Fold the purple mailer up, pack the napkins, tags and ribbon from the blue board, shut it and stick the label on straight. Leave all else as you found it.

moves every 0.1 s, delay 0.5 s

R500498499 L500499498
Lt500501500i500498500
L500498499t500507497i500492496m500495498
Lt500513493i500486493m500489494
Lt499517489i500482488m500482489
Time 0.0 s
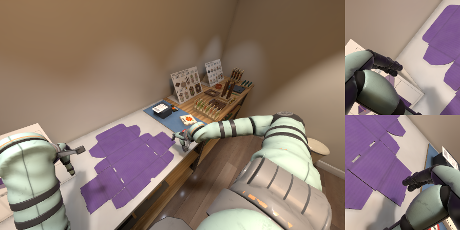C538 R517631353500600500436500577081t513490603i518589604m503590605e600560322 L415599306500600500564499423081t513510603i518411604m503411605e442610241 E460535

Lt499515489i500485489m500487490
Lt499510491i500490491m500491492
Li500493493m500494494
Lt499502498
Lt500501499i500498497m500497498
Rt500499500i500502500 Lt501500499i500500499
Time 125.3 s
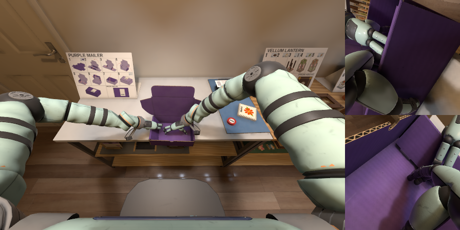C552 R507650332500600497400500502081t513479598i517599598m503603595e560544315 L476645340504590542400504502031t513477604i518433605m503434605e402556301 E500549

Lt501498499i500502500m501500500
Lt500501500i500504501
L500502499t500502500m500499500
L499502499t500496499i500501500m500501500
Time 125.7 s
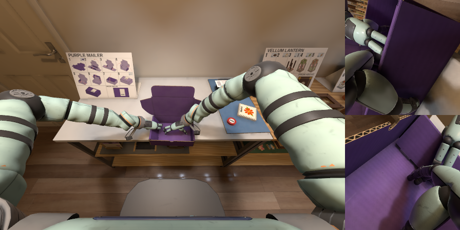C552 R507650332500600497400500502081t513479598i517599598m503603595e561544315 L476645340504590543400504502029t513476604i518433605m503436605e402556301 E500549

L498501500t502484496i500507499m500505499
L497500500500500499500t503475491i500514497m500509498
L498499500500500498500t503474489i500516496m500509497
L499498500500500498500t503475490i499516496m500508498
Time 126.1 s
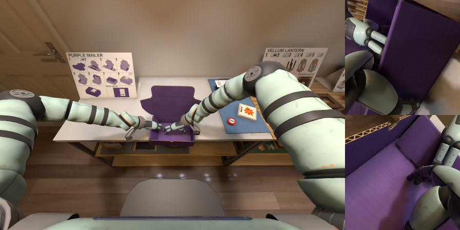C552 R507650332500600497400500502081t513479598i517599598m503603595e560543314 L476645339504590542400504502030t512479604i518435606m504436605e402556301 E500549

L499498499500500498500m500508498
L500497499500500497500m500508498
L500496499500500497500t503476490i500515496m500508498
L500496499500500497500m500508498
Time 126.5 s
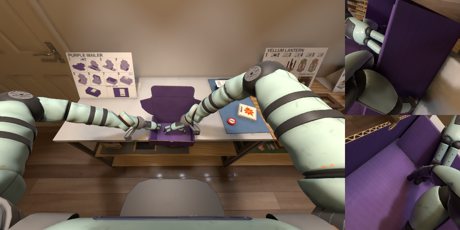C552 R507650332500600497400500502081t513479598i517599598m503603595e560543314 L475645339505590542400505502022t513473603i518438605m504439604e401556301 E500549

L501496499500500497500t503476489i500513496
L501495499500501497500t503476489m500507498
L501495499500501497500t503476489i499511496m500507498
L501494499500500497500
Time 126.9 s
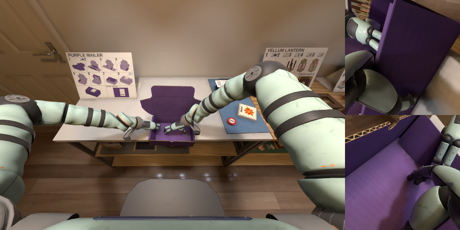C552 R507650332500600497400500502081t513479598i517599598m503602595e561543314 L474645339509590543400509501014t513470603i517444604m503443604e398558298 E500549

L501494499500500496500t503475488i500511496
Lm501506498
L502495499
Lt502475488m500506498
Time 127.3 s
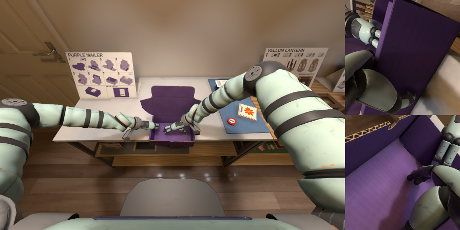C552 R507650331500600497400500502081t514479598i517599598m503602595e561543314 L474645339512590542401513502008t513468603i517448604m503447604e397560296 E500549

Li499509497m500506498
hold
hold
L502497499
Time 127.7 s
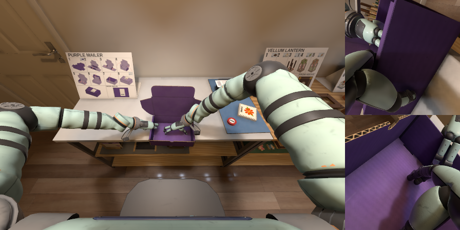C552 R507650331500600497400500502081t514479598i518599598m503602595e561543314 L473644339515589542401516502005t514466603i518450603m504448604e395561295 E500549

L502498499t500481491i500506498m500504498
L502499499t500485493i500503499m500503499
L502500499t499487495i500501500m500502499
L502502499t499489496i499500500m500501499
L501504499t500491497i500499500
L501505499t501492497m500501500
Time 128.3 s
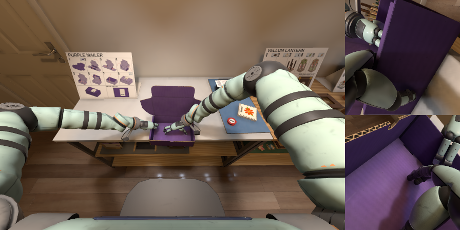C552 R507650331500600497400500502081t514479598i518599598m503602595e561543314 L473644339515589542401516502004t514466604i517450604m504448604e395561295 E500549

L502506500
L502508500t502494498
L502509500i500501500m500501500
L501511500
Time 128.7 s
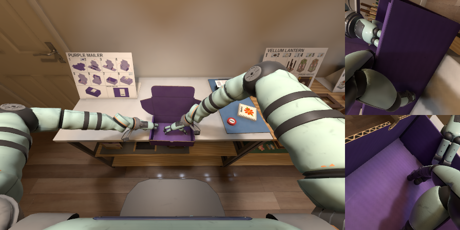C552 R507650332500600497400500502081t513479598i517599598m503602595e561544315 L473645339515589543401516502006t511466604i517448604m504447604e395562295 E500549

L501513501
L501514501t503494498
L501515501
Ri501493503m501498502 L501515501
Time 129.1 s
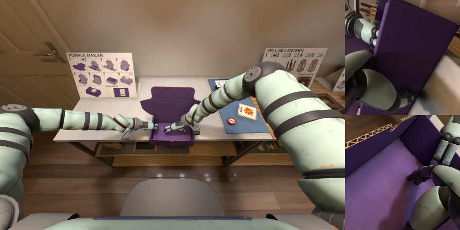C552 R507650332500600497400500502081t513479598i517599598m503602595e561544315 L473646340516589542401517502006t511467603i518448604m504447605e396563296 E500549

hold
hold
R501505499 L500511501t503496499i500498500m500499500
R501499500 L500507501t503507501i500491501m500492501
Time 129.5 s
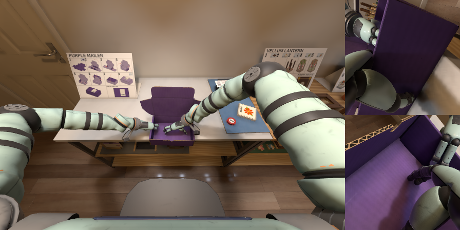C552 R507650333500600498400500503081t512479598i517599598m502603595e560544316 L473646340516590541401517501007t510468604i518449604m504448605e396563297 E500549

R500493501 L501503502t503520501i500484501m500485500
R499489501501499499500t501508503 L500499501t502523501i500483501m500484500
R494490505508498499500t500503501i500499501 L500496500t501519500
R489493511515498500500t500489495i500508497m500500501 L500490499t500510500
